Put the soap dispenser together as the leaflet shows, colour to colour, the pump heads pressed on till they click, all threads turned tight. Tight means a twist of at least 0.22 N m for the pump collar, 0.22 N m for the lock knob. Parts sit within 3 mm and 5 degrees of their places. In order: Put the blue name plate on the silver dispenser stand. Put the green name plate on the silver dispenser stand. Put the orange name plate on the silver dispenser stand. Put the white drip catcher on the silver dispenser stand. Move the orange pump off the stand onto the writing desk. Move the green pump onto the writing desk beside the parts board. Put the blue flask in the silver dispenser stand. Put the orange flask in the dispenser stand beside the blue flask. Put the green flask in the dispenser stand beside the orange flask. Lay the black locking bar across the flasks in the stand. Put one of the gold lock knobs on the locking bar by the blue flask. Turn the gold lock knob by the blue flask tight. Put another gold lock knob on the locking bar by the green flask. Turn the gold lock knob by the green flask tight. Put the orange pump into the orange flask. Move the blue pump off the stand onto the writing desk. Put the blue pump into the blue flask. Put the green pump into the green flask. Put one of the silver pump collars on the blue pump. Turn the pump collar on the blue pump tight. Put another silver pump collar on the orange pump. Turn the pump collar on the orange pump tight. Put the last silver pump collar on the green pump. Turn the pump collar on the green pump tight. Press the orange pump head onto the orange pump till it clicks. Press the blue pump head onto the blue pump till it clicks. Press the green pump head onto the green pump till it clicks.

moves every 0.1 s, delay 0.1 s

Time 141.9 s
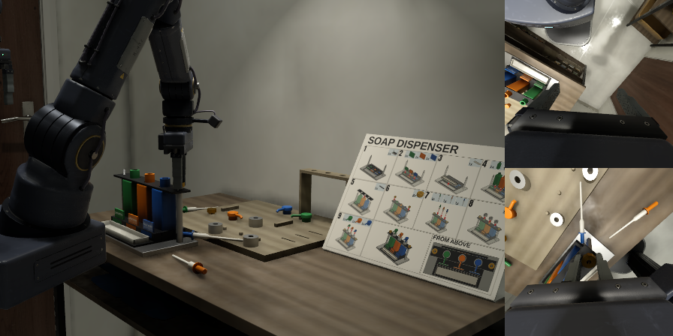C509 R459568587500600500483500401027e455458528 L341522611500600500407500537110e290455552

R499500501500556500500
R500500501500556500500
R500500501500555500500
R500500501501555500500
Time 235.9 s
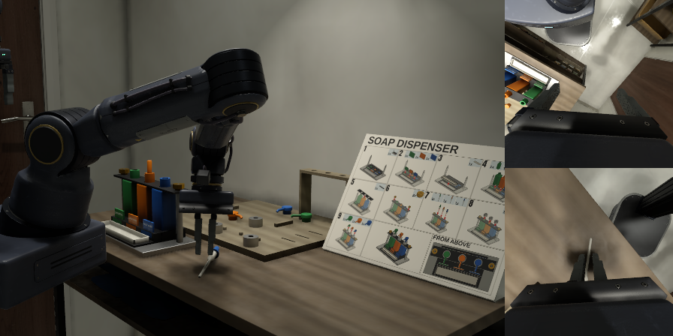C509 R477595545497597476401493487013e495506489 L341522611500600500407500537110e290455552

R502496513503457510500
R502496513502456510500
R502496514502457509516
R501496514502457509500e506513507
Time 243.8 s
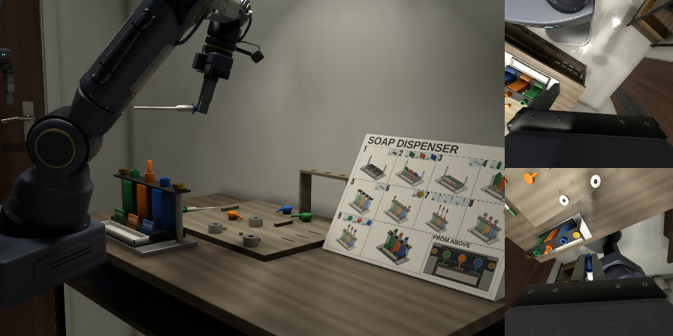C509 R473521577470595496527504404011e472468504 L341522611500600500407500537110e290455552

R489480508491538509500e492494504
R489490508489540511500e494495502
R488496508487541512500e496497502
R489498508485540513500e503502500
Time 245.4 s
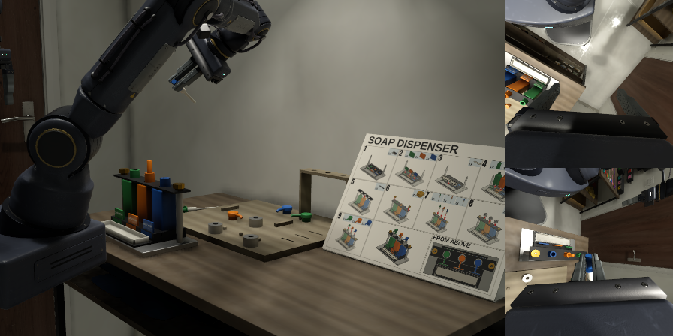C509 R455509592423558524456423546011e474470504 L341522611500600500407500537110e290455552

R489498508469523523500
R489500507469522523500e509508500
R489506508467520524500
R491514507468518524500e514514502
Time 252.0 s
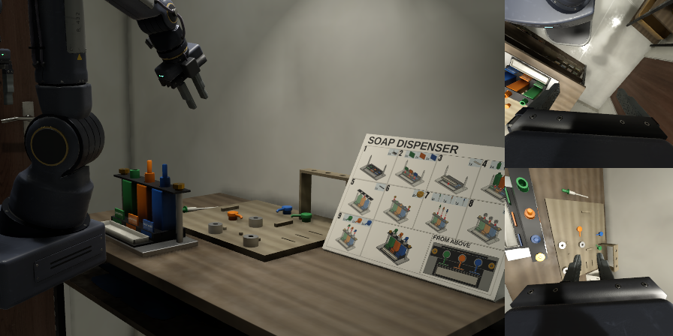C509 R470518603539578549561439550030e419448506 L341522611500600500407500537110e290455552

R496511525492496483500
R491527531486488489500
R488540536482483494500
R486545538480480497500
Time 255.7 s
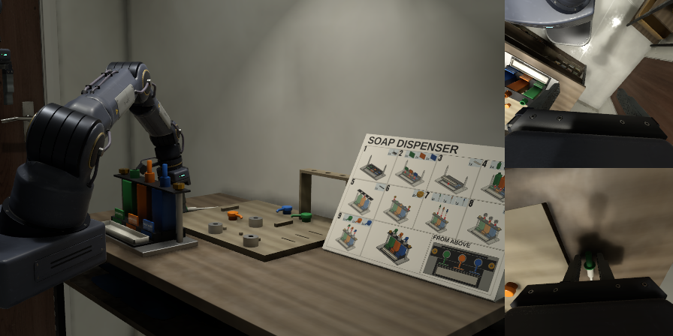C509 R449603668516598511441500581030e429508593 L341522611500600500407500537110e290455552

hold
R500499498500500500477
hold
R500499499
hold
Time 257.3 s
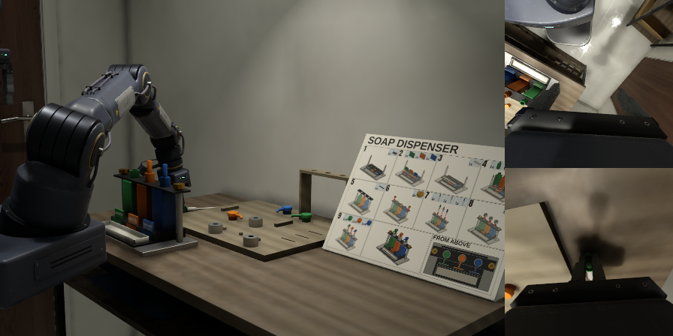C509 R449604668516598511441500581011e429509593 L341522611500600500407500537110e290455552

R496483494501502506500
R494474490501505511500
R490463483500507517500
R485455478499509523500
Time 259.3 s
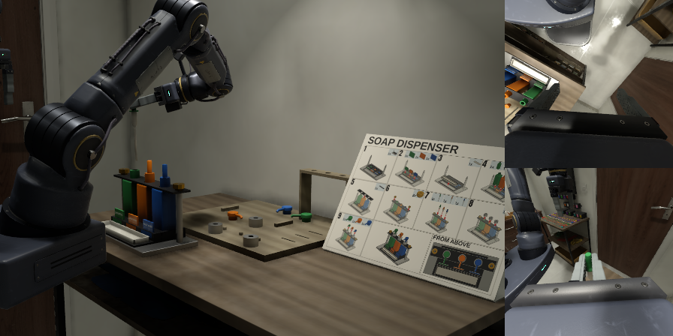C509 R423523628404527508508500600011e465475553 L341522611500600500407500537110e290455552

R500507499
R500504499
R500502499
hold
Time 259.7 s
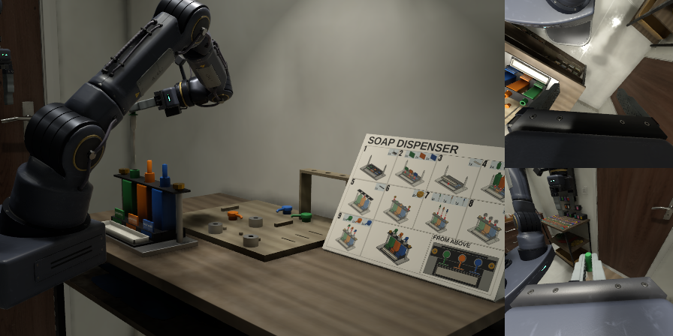C509 R423525628404526508508500600011e466476554 L341522611500600500407500537110e290455552

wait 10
R499500499
hold
hold
hold
hold
hold
hold
hold
hold
R499502498
R499507498
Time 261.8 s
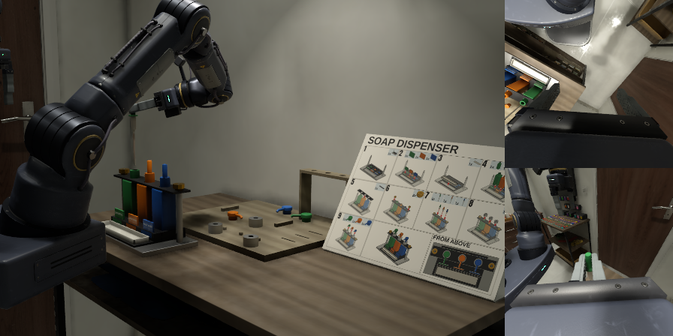C509 R423526628404526508508500600011e466476554 L341522611500600500407500537110e290455552

R500517498
R500526499
R500533499
R500535499
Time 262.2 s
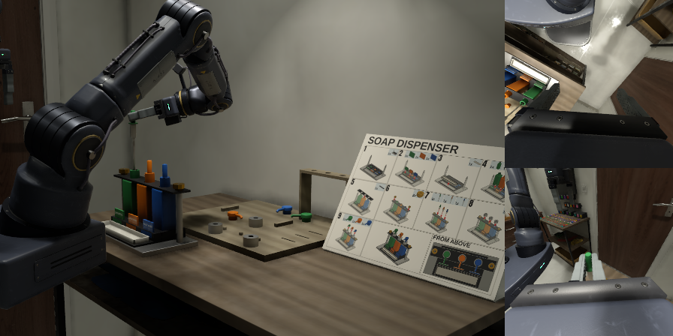C509 R423532627404526508508500600011e467479556 L341522611500600500407500537110e290455552

R500536499
R500536499
R499531499
R499527499
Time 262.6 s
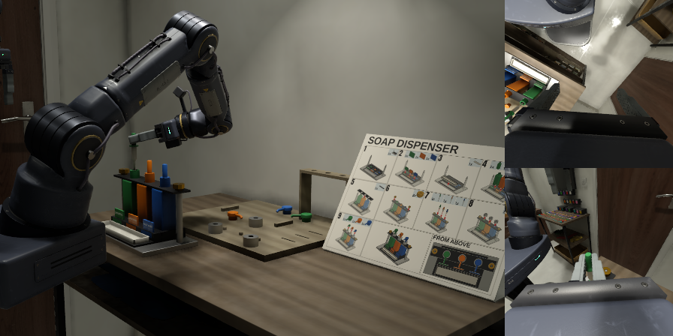C509 R423547627404526508508500600011e470486560 L341522611500600500407500537110e290455552

R500522499
R501517499
R500514499
R499511499
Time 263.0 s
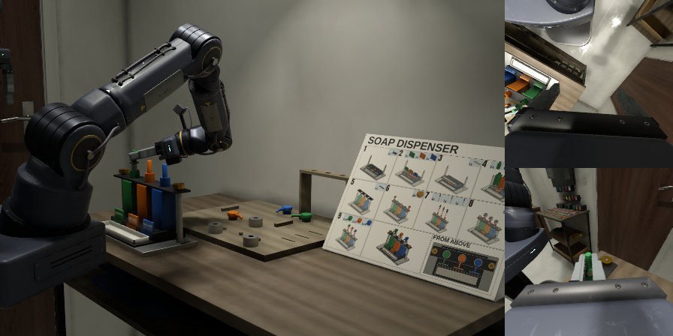C509 R423557627404526508508500600011e471491564 L341522611500600500407500537110e290455552

R499507499
R500504499
hold
hold
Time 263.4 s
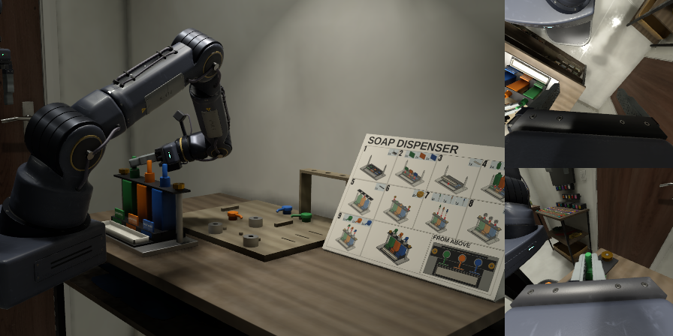C509 R423561627404526508508500600011e472493565 L341522611500600500407500537110e290455552

hold
R499499499500500499510
hold
R500499499500500500500
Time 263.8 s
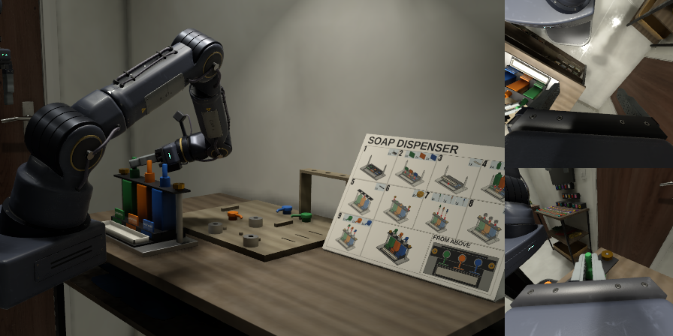C509 R423561627404527508508500600011e472493565 L341522611500600500407500537110e290455552

hold
hold
R499499499
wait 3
R503499499
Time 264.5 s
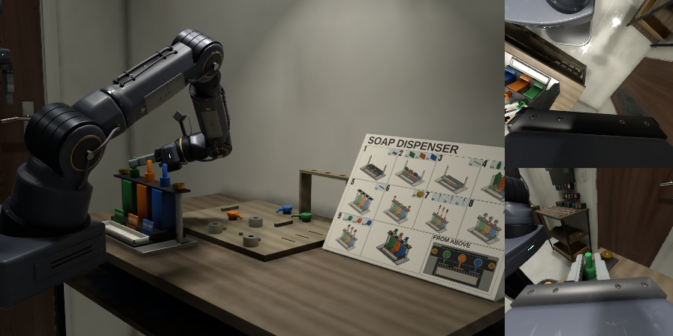C509 R423561627404526508508500600021e472493565 L341522611500600500407500537110e290455552

R507498498
R513496498
R518494497502500499500
R522492496506498497500
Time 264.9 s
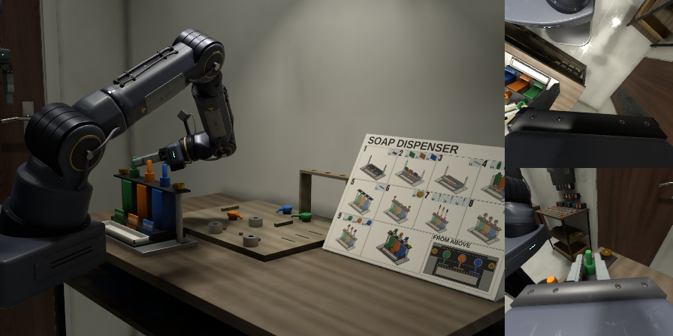C509 R427560627404526508508500600021e473493564 L341522611500600500407500537110e290455552

R523490495512496495500
R521489494520493491500
R519488493527490487500
R517487492532486484500
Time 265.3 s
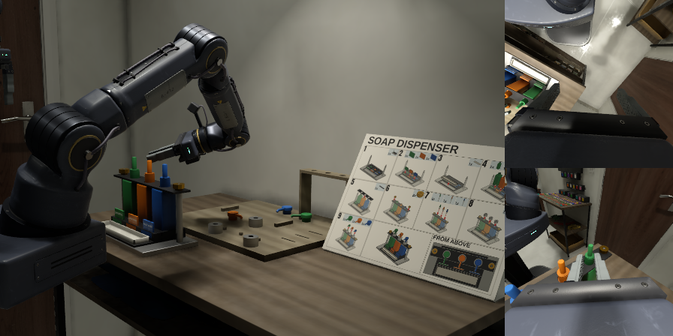C509 R436556625406534507500478598021e474491560 L341522611500600500407500537110e290455552

R516488492535483483527
R516489492535481483500
R516491491534479483500
R516494491534477482500
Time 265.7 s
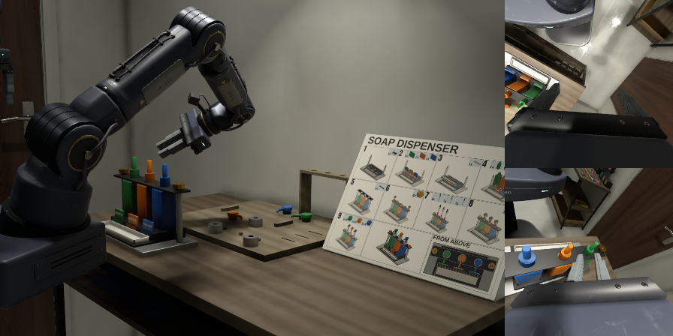C509 R443552622415552507469439573024e474483553 L341522611500600500407500537110e290455552

R516497491533475483500
R517500491530473483500
R517502492528472483500
R517502492528470483500
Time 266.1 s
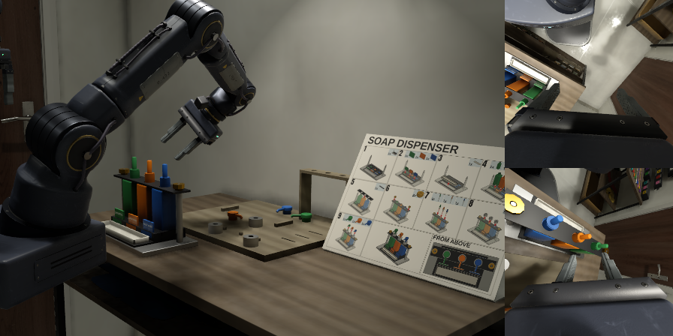C509 R450551619428569506434429523048e473478548 L341522611500600500407500537110e290455552

R517502491527468483500
R517501491525467483500
R517501491523466483500
R518501491521464484500
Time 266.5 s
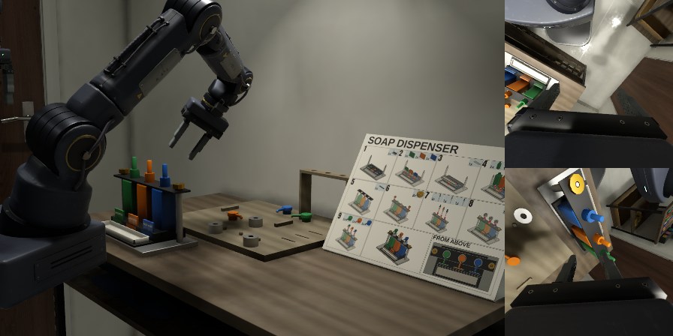C509 R457552616443582504422448466048e472475543 L341522611500600500407500537110e290455552

R518502491519463484500
R518506492517463484500
R517511492515462484500
R517521491513461484500
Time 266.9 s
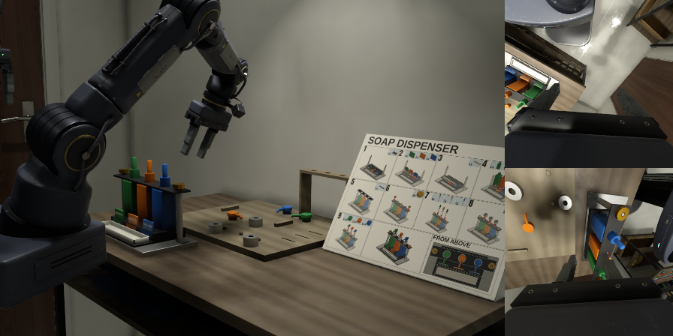C509 R465554613462592503445479419048e472473539 L341522611500600500407500537110e290455552

R518530491511460484500
R518539491509460485500
R518546491507460486500
R516549492505462486500
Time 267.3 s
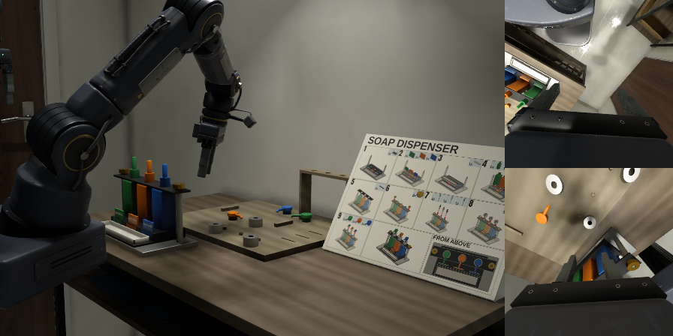C509 R472567609482598501496500400048e473474539 L341522611500600500407500537110e290455552

R514547493503465487500
R511540494502473490500
R508532495501482493500
R504522497500490496500
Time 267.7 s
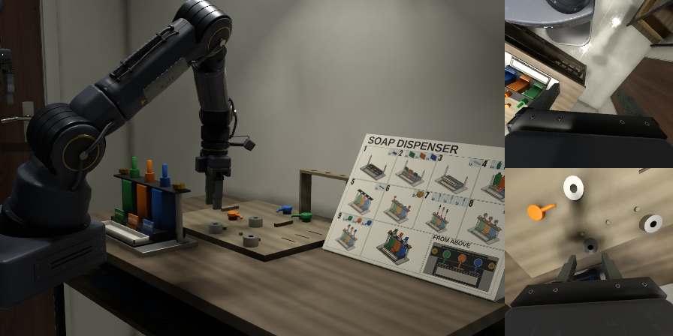C509 R478586607497600500540501408048e477480543 L341522611500600500407500537110e290455552

R502513499
R500505499
R500501499500500500500
hold
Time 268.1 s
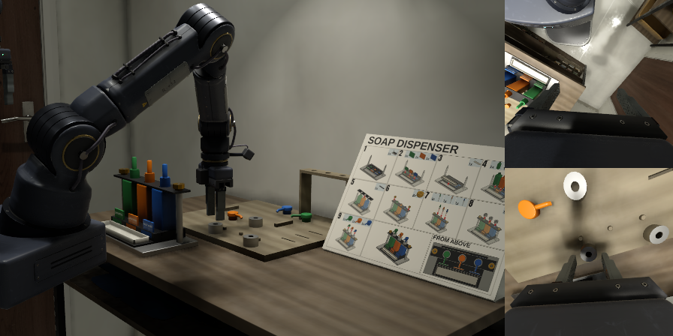C509 R479591606500600500546500411048e478483546 L341522611500600500407500537110e290455552

hold
hold
R499503499
R499508499
R499514499
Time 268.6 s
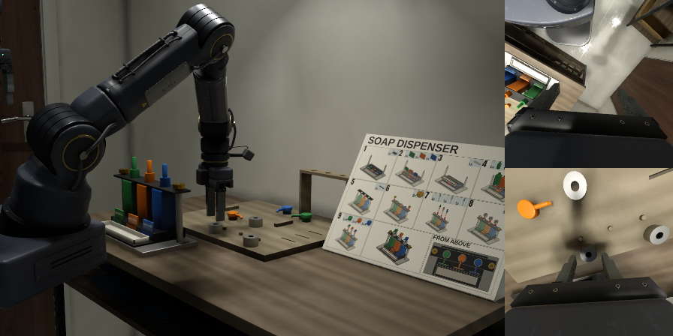C509 R479592606500600500546500411048e478483546 L341522611500600500407500537110e290455552

R500517499
R500515499
R500510499
R500504499
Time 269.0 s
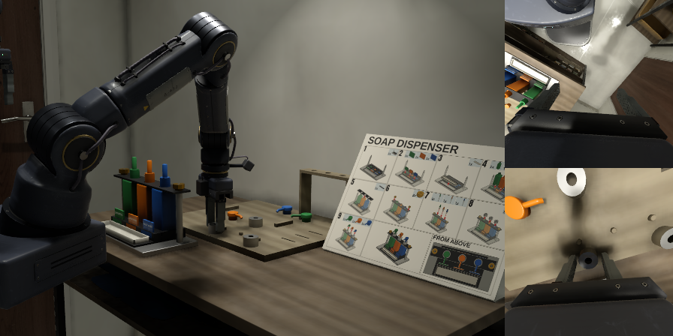C509 R479599606500600499546500411048e480487549 L341522611500600500407500537110e290455552

hold
hold
R499500500501500500483
hold
R500499499
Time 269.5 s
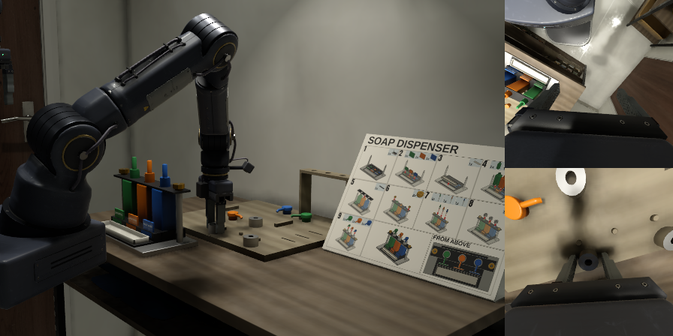C509 R479600607500600500546500411048e480487549 L341522611500600500407500537110e290455552

hold
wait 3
R499499499500500500495
hold
hold
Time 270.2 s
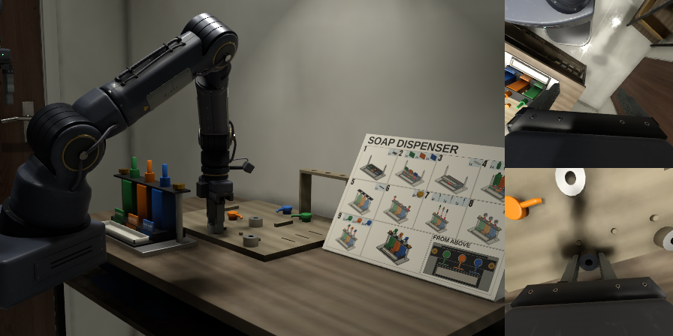C509 R479599606500600500546500411035e480487549 L341522611500600500407500537110e290455552

hold
R499496500
R498490499
R494479498500499499500
R490468497500498500500
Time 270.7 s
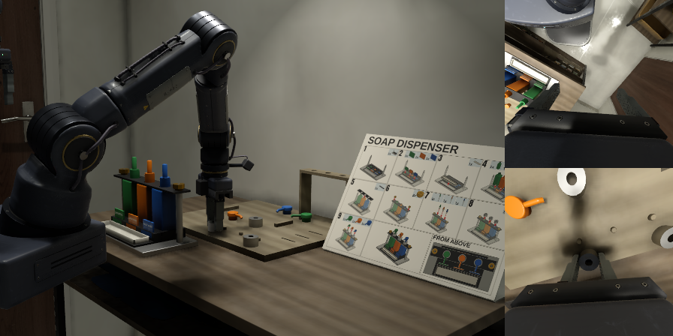C509 R478597606500600500546500411035e479486548 L341522611500600500407500537110e290455552

R482457495500496500500
R476451493500495500500
R469447492500494500500
R466447491499493501500
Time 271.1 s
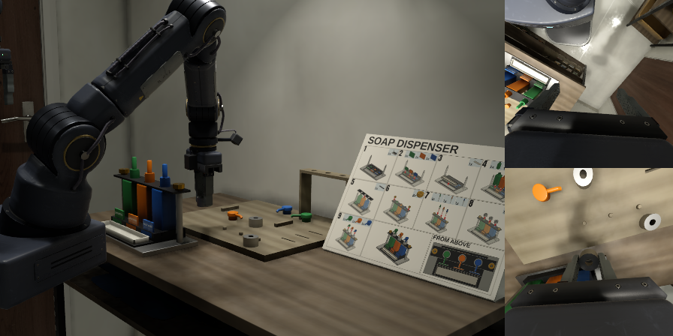C509 R470579604500600501551500414035e474476542 L341522611500600500407500537110e290455552

R464450490499492501500
R463452489500492500500
R467461490500493500500
R473472492500495500500
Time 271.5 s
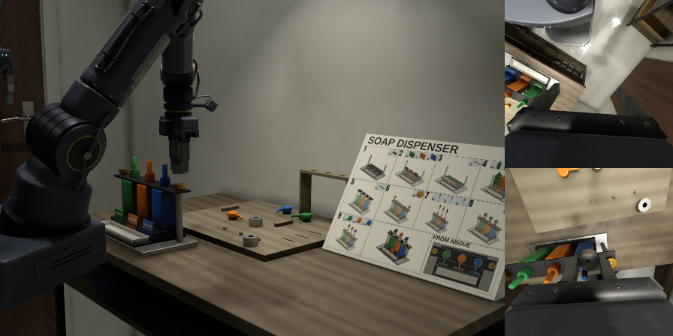C509 R456559600500600501560500420035e466465532 L341522611500600500407500537110e290455552

R481486495500497501500
R485498496499498502500
R489507497
R491513497
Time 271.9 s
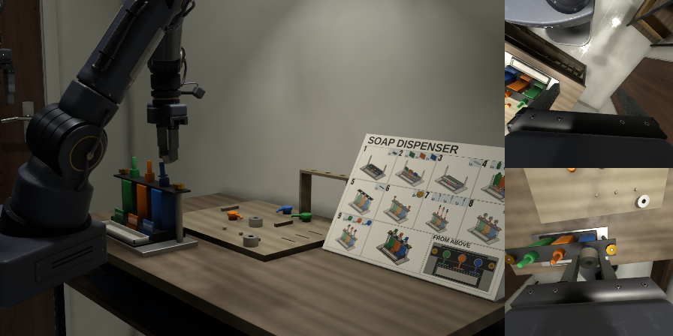C509 R451553599502600501563500422036e462461528 L341522611500600500407500537110e290455552

R492514497
R492513496
hold
hold
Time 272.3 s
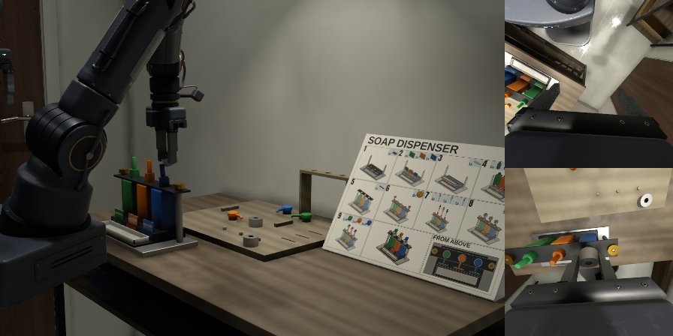C509 R450556599501600502563500422036e462462529 L341522611500600500407500537110e290455552

hold
R497506497
hold
R497506497499500501500
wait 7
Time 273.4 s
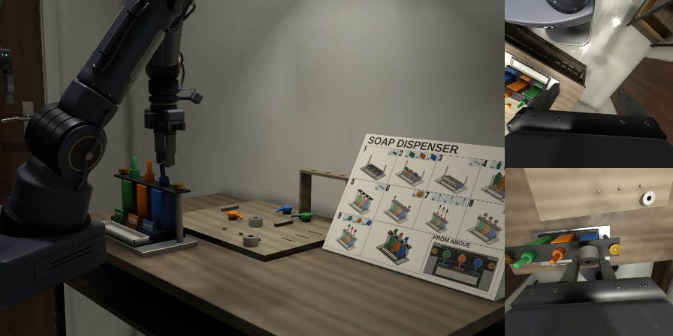C509 R450557599501600501564500423034e463462530 L341522611500600500407500537110e290455552

hold
R498504497
R498501497
R498497497
R499492498
R500489499
R501488501
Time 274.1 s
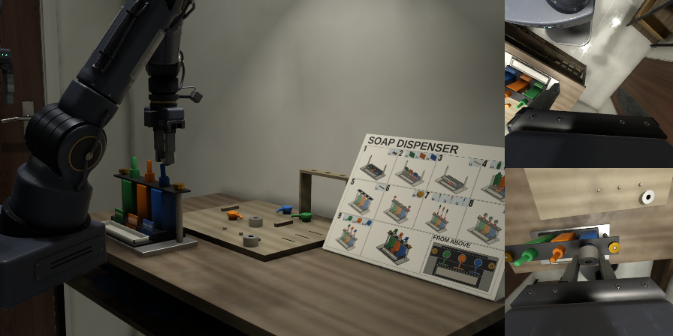C509 R449555599500600500564500423034e462462529 L341522611500600500407500537110e290455552

R501491501
R501494500
hold
hold
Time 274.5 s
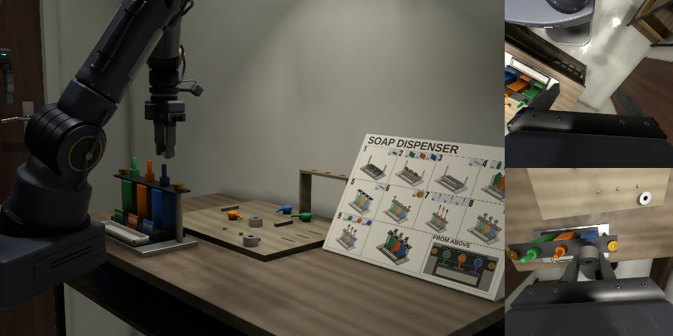C509 R449551599500600500563500423034e462461528 L341522611500600500407500537110e290455552

hold
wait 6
R499500498498500503500
R498500498494500508500
R496501497489500514500e517516516
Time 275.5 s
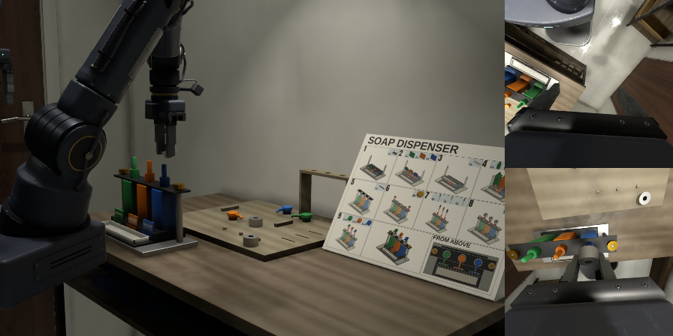C509 R450551599498600499563500423034e462462528 L341522611500600500407500537110e290455552

R495502495484500519500
R494503494481500523500
R494504494481500523500
R495506495485500519500
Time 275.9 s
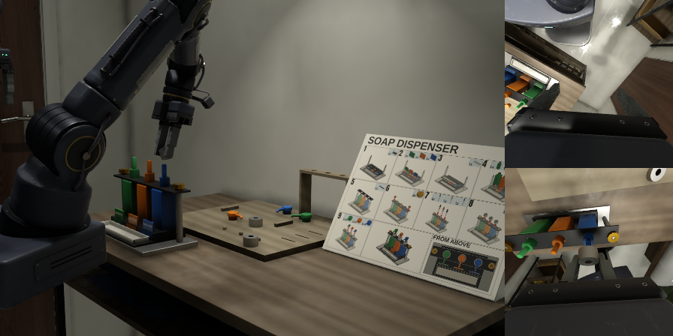C509 R448552598474594479563500423034e470470536 L341522611500600500407500537110e290455552

R496508496489500513500
R497509497494500508500
R499509498
R500507499
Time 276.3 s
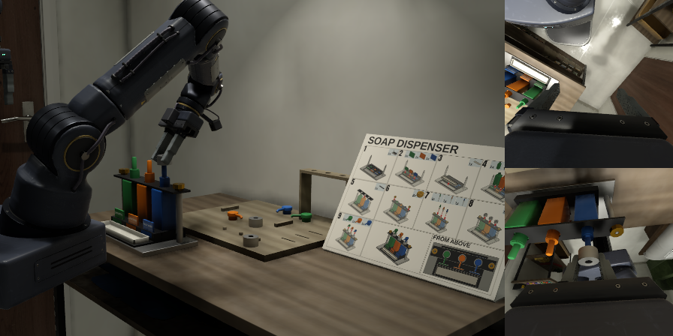C509 R446555596455582464563500423034e476479544 L341522611500600500407500537110e290455552

R500505499
hold
hold
hold
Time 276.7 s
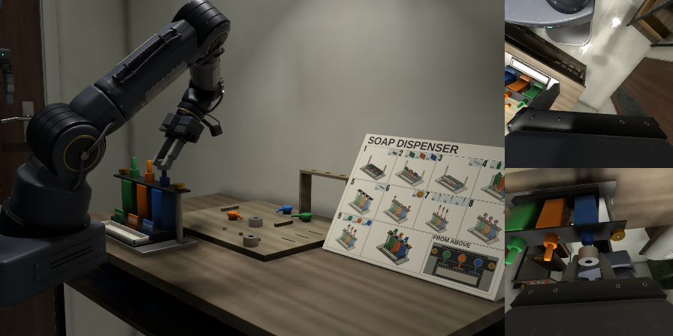C509 R446558596455582464563501423034e476480545 L341522611500600500407500537110e290455552

R499499499
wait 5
R499500499
R499502499
R499504499
R499504499
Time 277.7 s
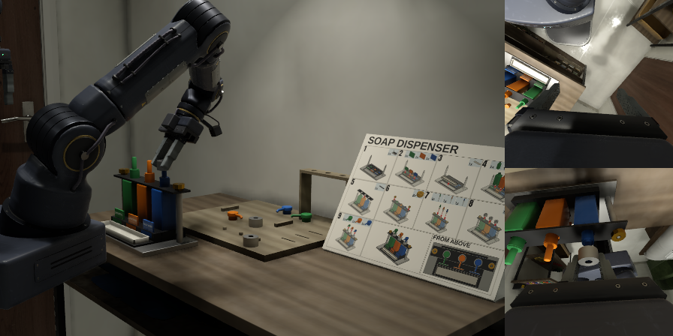C509 R446558596455582464563501423034e476480545 L341522611500600500407500537110e290455552

R499504499
R500505499500500499500
R500505499
R500505499
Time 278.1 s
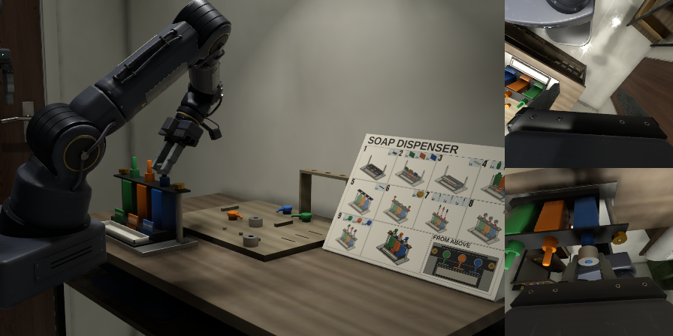C509 R446560596456582464563500423034e477481545 L341522611500600500407500537110e290455552

R500505499
R500505499
R500505500
R500505499
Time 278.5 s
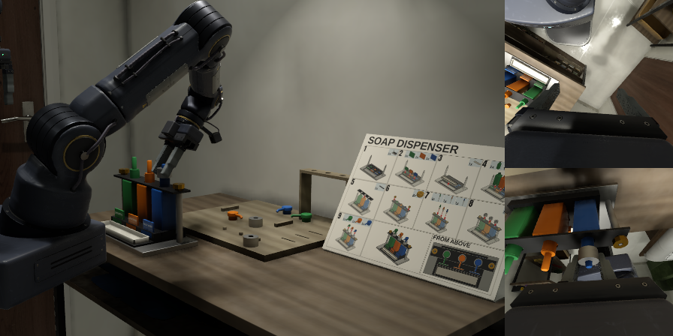C509 R446563596456582464563500423034e477482546 L341522611500600500407500537110e290455552

R500505499
R500504499
R499503499
hold
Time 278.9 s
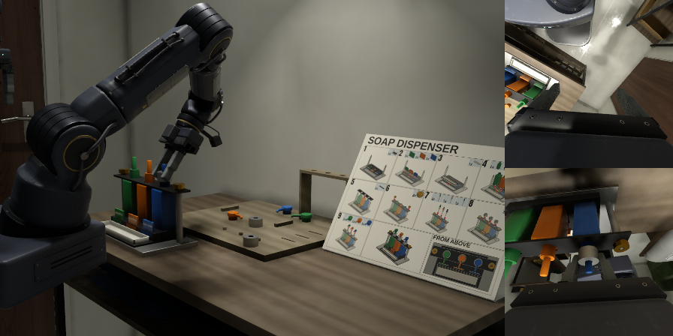C509 R446565596456582464563500423034e477483547 L341522611500600500407500537110e290455552

hold
R500499499
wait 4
R499499500500500500510
R499499500500500500509
hold
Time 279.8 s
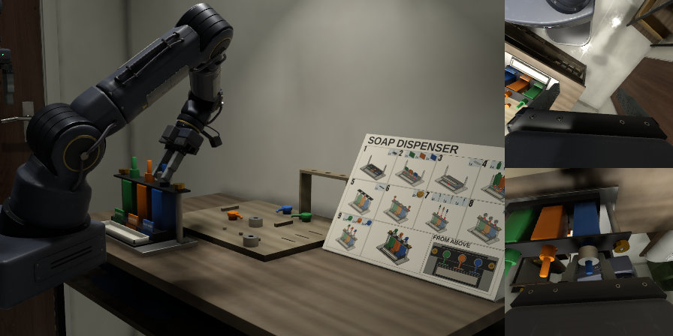C509 R446565596456582464563500423034e477483547 L341522611500600500407500537110e290455552

hold
R500500499
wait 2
R499499499
R499496499
R500491499500500500504
